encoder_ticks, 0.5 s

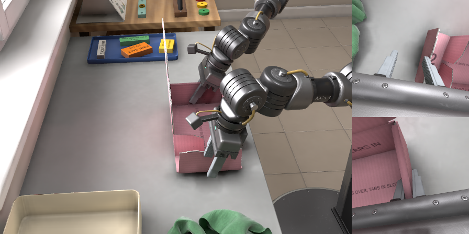R joints 15 17 -62 94 23 -71 44, 470 -115 23, 52 -3 -85, -5 -100 0, 9. L joints 5 -9 10 104 8 -93 -20, 482 252 86, 27 -13 -96, -4 -99 12, 52. Torso joints 890. Base. Camera 632 1035 775, -8 -81 -58, -99 11 -3
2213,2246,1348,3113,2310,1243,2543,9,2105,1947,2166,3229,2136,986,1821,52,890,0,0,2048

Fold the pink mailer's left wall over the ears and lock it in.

2222,2245,1320,3080,2334,1279,2552,7,2077,2030,1895,3287,2166,1017,2065,87,889,0,0,2048
